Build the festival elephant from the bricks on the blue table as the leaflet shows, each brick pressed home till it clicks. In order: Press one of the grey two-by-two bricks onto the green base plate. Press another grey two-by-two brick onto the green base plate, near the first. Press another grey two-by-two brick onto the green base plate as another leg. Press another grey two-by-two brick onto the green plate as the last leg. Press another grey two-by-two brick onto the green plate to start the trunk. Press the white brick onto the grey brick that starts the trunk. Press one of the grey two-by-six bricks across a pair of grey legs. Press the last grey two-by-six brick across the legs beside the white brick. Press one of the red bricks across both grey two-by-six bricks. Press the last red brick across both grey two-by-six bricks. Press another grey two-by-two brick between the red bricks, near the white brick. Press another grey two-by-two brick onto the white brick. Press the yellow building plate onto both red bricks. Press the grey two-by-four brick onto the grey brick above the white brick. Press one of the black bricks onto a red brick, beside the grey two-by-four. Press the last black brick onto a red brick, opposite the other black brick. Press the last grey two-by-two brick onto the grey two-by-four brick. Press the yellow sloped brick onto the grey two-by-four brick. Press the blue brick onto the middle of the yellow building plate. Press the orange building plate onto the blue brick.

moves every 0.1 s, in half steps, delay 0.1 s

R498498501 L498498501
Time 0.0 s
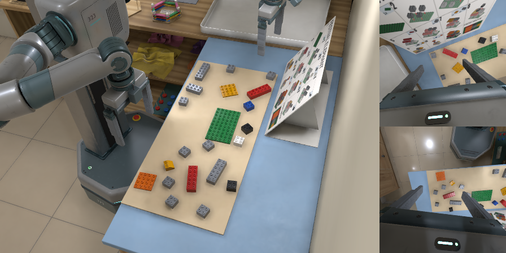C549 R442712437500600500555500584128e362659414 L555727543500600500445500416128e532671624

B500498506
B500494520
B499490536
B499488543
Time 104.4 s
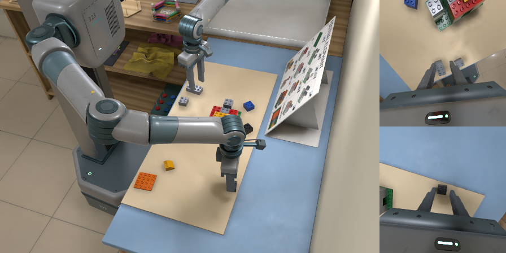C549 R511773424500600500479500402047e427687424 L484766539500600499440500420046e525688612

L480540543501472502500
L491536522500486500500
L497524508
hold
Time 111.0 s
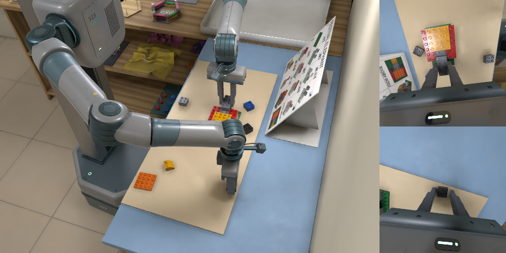C549 R512778425500600500480500402047e428690425 L513764505500600500406500534040e521687590

R498498501500500500460
hold
hold
R497498504498500501468
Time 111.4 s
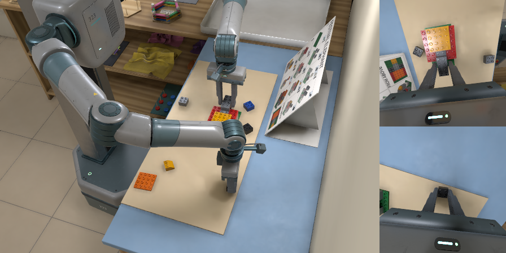C549 R512778425501600501480501402031e428690425 L513764505500600500406500534038e521687590

R497492504 L499494503
R499458503 L499476503
R499422507 L503458507500498500500
R503406539500502500500 L527448529500490500500
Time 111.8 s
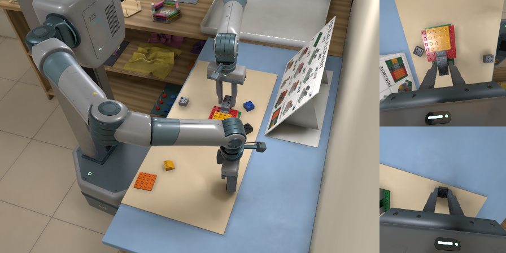C549 R512775425500600500480500402031e428689425 L513762505500600500406500534038e521687590

R506414577500504500500 L557452555500480500500e511470552
R508436609500506500500 L583468578500470500500
R511450625501506502500e531464527 L595484588500466500508
R511460630501508502500e538470533 L597496591500466500500
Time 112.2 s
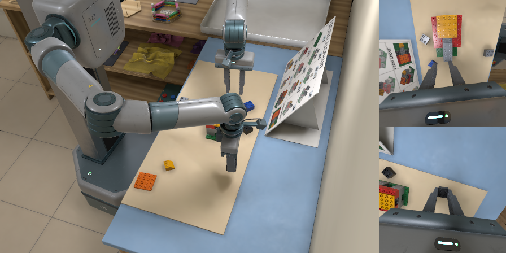C549 R513762437501600499478499403031e428681425 L523755514500600500402500522038e523682598

R510468633501508502500e542474538 L596504590500466500500
R508472633500508500500 L596510590500466500500
R509474635502508499500 L596514590500464500500
R510478633502508499500 L595518588500466500500
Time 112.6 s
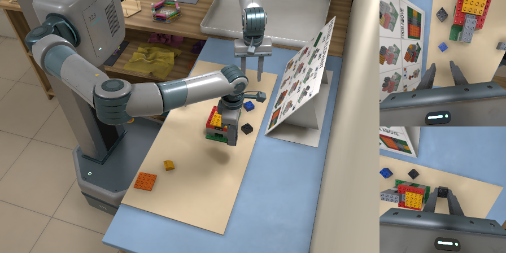C549 R515756459500600499473499404031e434675430 L540756529500600500400500502046e525682612

R511482634503508501500 L589522584500468500500
R510488633501508502500 L572528568502474499500
R509494626500506500500 L552532548502480499500
R508506605500506500500 L528522527
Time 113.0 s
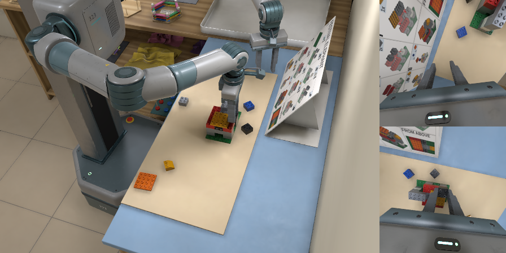C549 R517754482500600500468500405031e443673439 L554760543499600500401499484046e525685622

R504514578
R499514545
hold
hold
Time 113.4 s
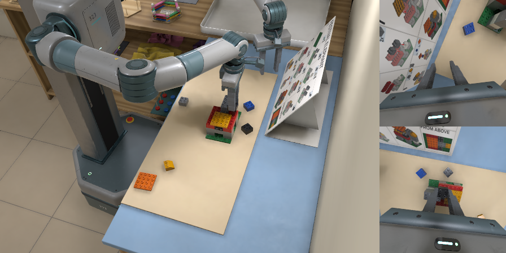C549 R518756495500600499466499406031e449674446 L557763545499600500402499480046e525687624

L497498499
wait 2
R502502499
R502508499
R503520501
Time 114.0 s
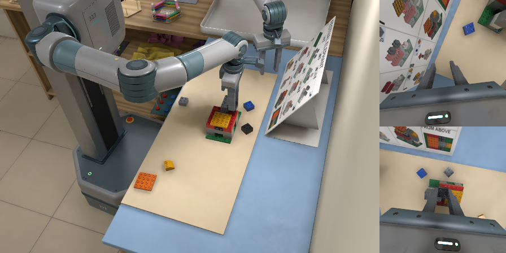C549 R518756495500600500466500406031e450674447 L557763545500600500402500481046e525687623

R500528500
R497528499
R497520499e504510505
R497510499
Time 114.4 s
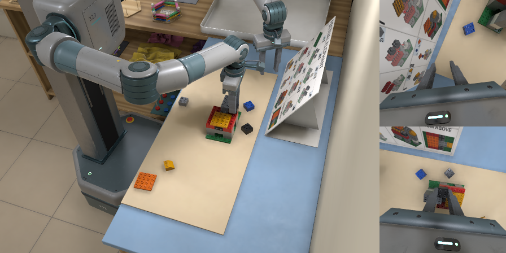C549 R519760495500600500466500406031e450676447 L557763545500600500402500481046e525687623

R497502499
hold
hold
R495500498
R492500497500502500500
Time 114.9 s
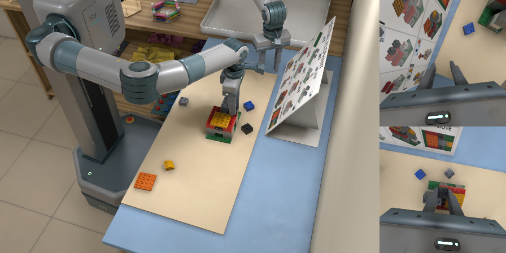C549 R519761495500600500466500406031e450676447 L557763545500600500402500481046e525687623

hold
R493502499
R496510500
R498520501
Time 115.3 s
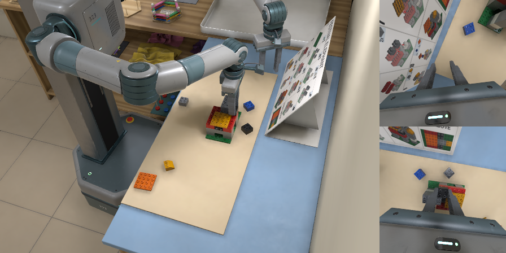C549 R518762495500600500466500406031e450676447 L557763545500600500402500481046e525687623

R498520501
hold
R498506501
R497500499
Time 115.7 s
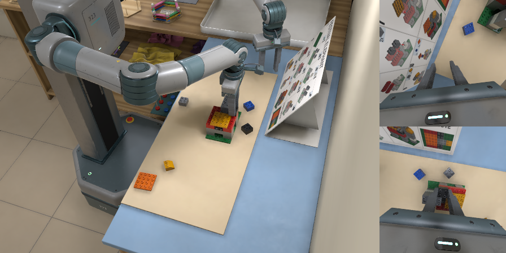C549 R518762495500600500465500406031e450677447 L557762545500600500402500481046e525687623

hold
R497498499
hold
hold
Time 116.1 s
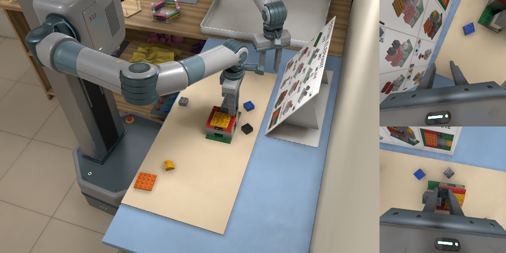C549 R518762495500600500465500406031e450677447 L557763545500600500402500481046e525687623

hold
R498498501500500500510
R498498501500500500508
hold
hold
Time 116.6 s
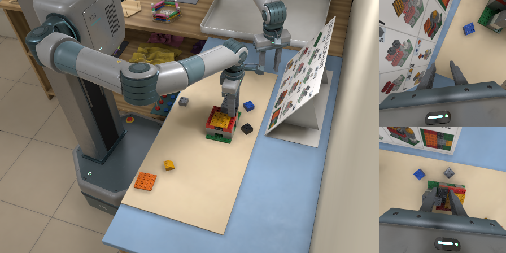C549 R518762495500600500465500406040e450677447 L557763545500600500402500481046e525687623

R497490499e504504503 L494480492499498498500e499486489
R497474499e502490504 L487450477499496498500
R480462485500494500500 L475428452500492500500
R447458463500484500500 L462424425500488500500
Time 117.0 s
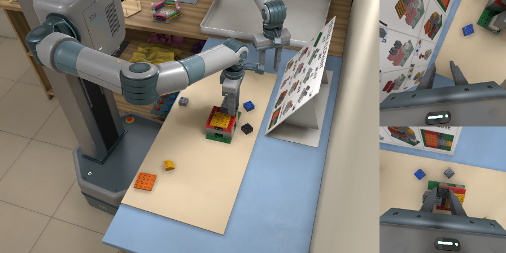C549 R519761495500600500465500406039e450676447 L557760544500600500402500480046e525685623

R415470438500476500500 L451438401500482500500
R398484425500472500500 L446456386500480500500e492480395
R391500419500470500508 L443472381500480500500e487482389
R391508419500468500500 L443486381500480500500
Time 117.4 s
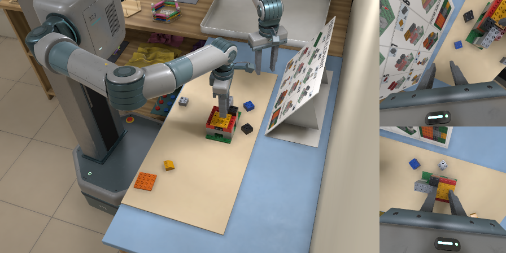C549 R508756487500600500476500403039e440672437 L550749529500600500404500471046e525680611

R389514420501468502500 L443498381500478500500
R391518419501468502500 L442508382500478500500
R392522421501468502500 L442520383500478500500
R392524421501468502500e391516439 L444534387499480498500e461524386
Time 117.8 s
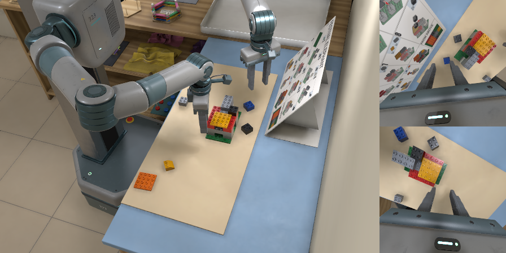C549 R489758473501600500495500400047e422673422 L541748508500600501409500459046e521679591

R392528423501468502500e388516447 L452556399499482498500e463534394
R392530423498468501500 L461580417497486499500e464550411
R399538428498470501500 L473588442497490499500e471554434
R411546438498474501500 L484580472e483550464
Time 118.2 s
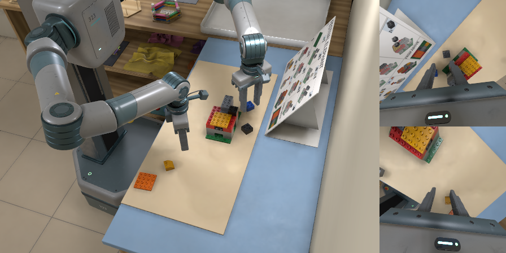C549 R471763459501600500515500401047e402676411 L532757490500600501414500449046e515684573

R435548456501482502500 L494566492
R462542476 L499558503
R485532492 L502546504
L500528504
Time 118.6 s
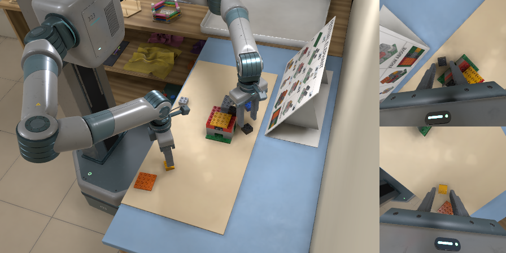C549 R458771450500600501527500404047e388680407 L530769486500600500415500447046e513691569

R499506503498500501500 L499510503
hold
hold
hold
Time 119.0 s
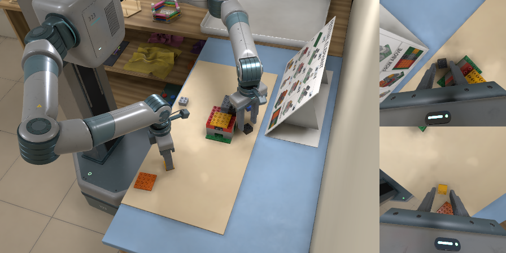C549 R458773449500600500527500404047e388682407 L530773486500600500415500447046e513693569

hold
hold
R502498504 L500496504
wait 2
L500498504
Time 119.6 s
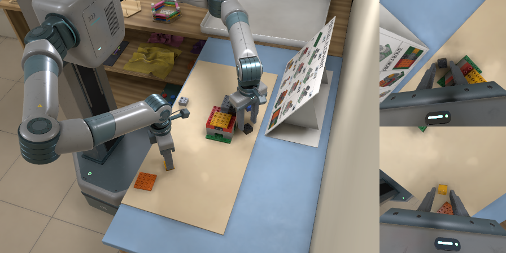C549 R458773449500600500527500404047e389682407 L530773486500600500415500447046e513693569

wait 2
L499512503
L499524503500498500500
L497528504
L497522504
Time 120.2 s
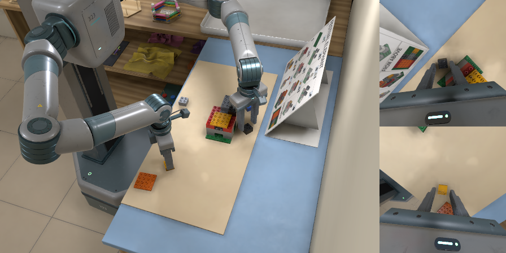C549 R458773449500600500527500404047e389682407 L530775486500600500415500447046e513695569

hold
L499502503
hold
L499498503500500500460
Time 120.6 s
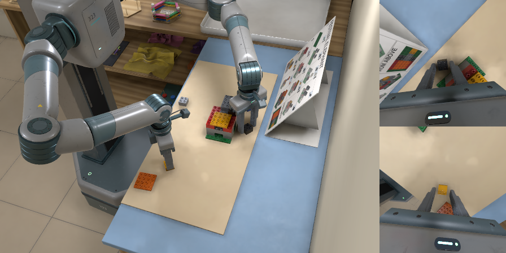C549 R458773449500600500527500404047e389682407 L530778486500600500415500447046e512696569

L499498503500500500460
L499498503500500500468
hold
L499492503
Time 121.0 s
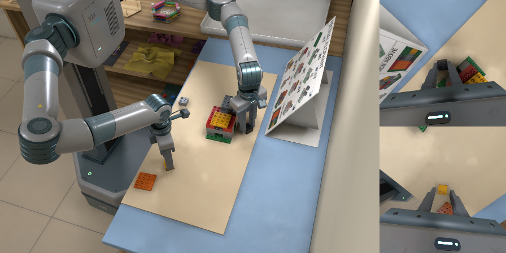C549 R458773449500600500527500404047e389682407 L530778486500600500416500446030e512696569

L497468504
L499440503
L499418503
L497410504
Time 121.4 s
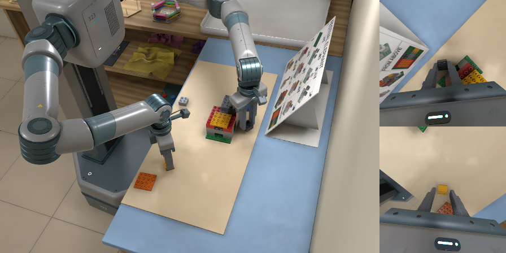C549 R458773449500600500527500404047e389682407 L530772486500600500415500447030e513694569

L486396509500492500500
L473388517500482500500e507434514
L455392526500470500500
L441412535501460502500
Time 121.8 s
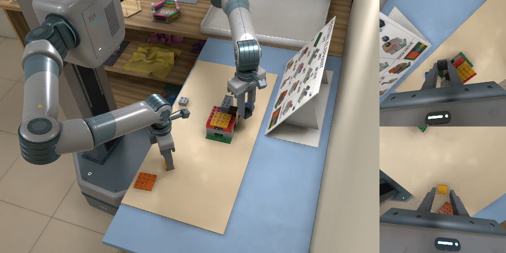C549 R458774449500600500527500404047e389682407 L528755488501600500419500441030e514685572

L432436539501454502500
R499496503 L430458540501452502500
L430480540501452502500
L430496540501452502500
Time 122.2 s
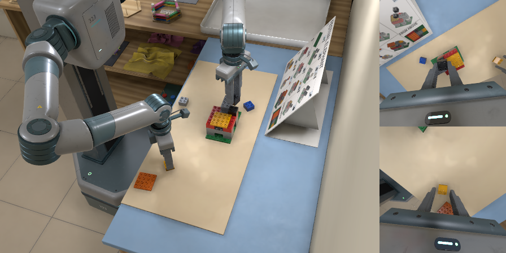C549 R458773450500600500527500404047e388683407 L517745494501600500437500422030e516676578

L430522540501454502500
L435544535501456502500e509518520
L451560528501468502500e507526510
L469562519499480503500
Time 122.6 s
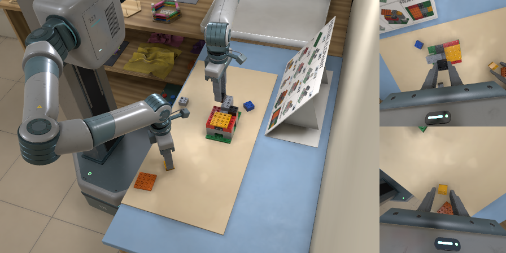C549 R458773449500600500527500404047e388682407 L505750500501600500462501407030e519677584

L485544510
hold
L499504503500498500500
hold
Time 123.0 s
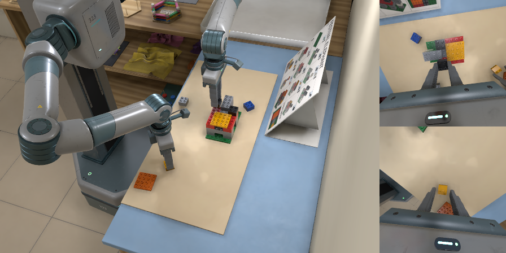C549 R458773449500600500527500404047e389682407 L503756501500600500466500406030e519680584

hold
L496502502
L495508503
L495518503
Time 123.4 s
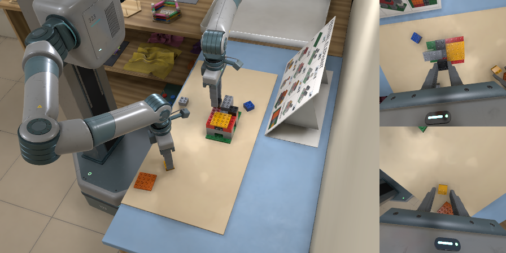C549 R458773449500600500527500404047e389682407 L503757501500600500466500406030e519681584

L497526504
L499528503
L499522503
hold
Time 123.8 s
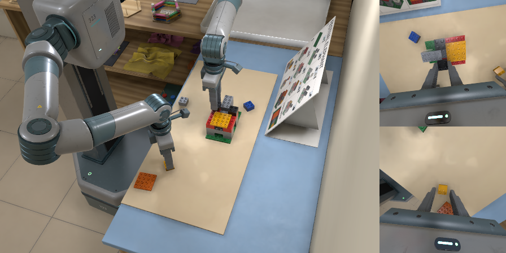C549 R458773449500600500527500404047e389682407 L503761501500600500466500406030e519683584

hold
hold
L502500499
L503500496
hold
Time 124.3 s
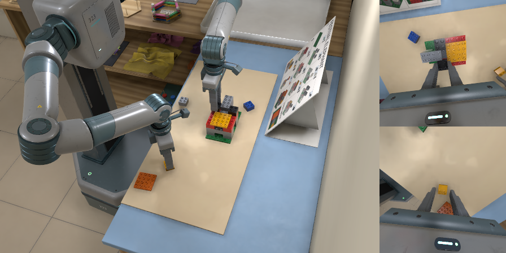C549 R458773450500600500527500404047e389682407 L503761501500600500466500406030e519684584

L500502500
L499510503
L497520504
L497520504
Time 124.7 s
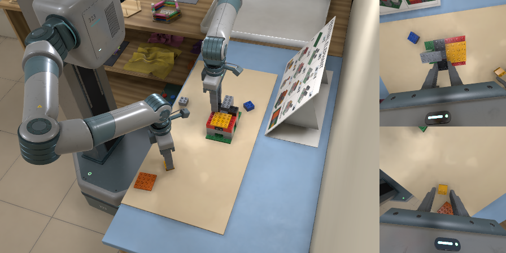C549 R458773450500600500527500404047e389682407 L503762500500600500466500406030e519684583

hold
L497508504500498500500
L497500504
hold
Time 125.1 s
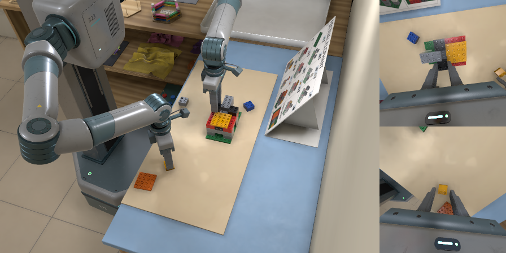C549 R458773450500600500527500404047e389682407 L503762500500600500466500406030e519685583

hold
hold
L497498504500500500510
L497498504500500500508
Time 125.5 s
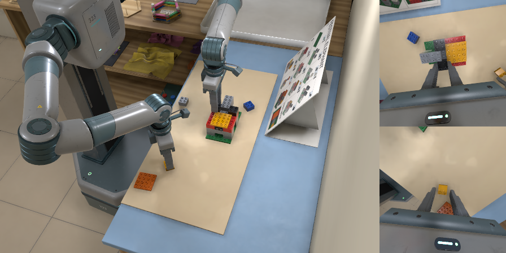C549 R458773449500600500527500404047e389682407 L503762500500600500467500406033e519685583

L499496503
L499482503
L494466507
L470460525e504472518
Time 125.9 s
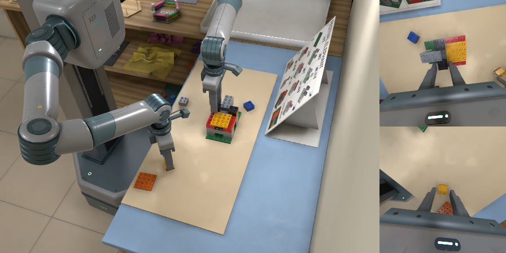C549 R458773449500600500527500404047e389682407 L503760501500600500466500406038e519683584

L444466549e507470530
L420488569
L411512578500500500508
L404532579
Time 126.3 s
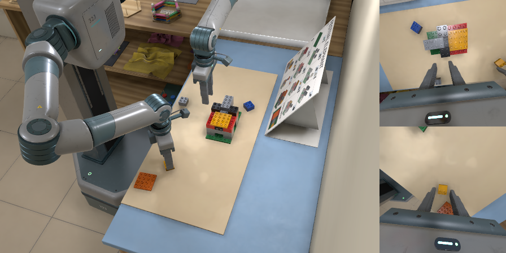C549 R458773450500600500527500404047e388682407 L493757508501600500466500406038e520679588

L406546578
L411554573
L419558567
L436558552
